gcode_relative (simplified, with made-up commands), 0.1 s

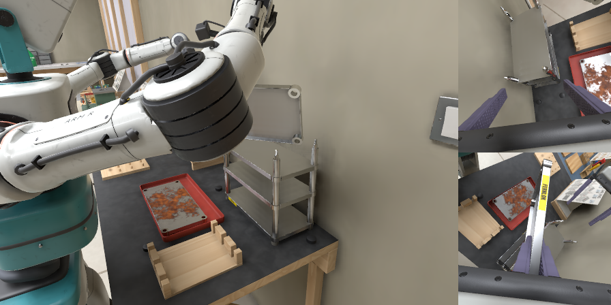R 490 -64 421, 9 60 -79, 68 54 49, 14. L 588 231 360, 30 -46 -83, -95 -3 -32, 128. Base. Camera 192 -678 582, 39 84 -38, 89 -44 -5

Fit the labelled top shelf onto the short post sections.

T1 G91 G1 X9.4 Y5.6 Z1.8 A1.6 B-2.4 C-2.8 S0.0
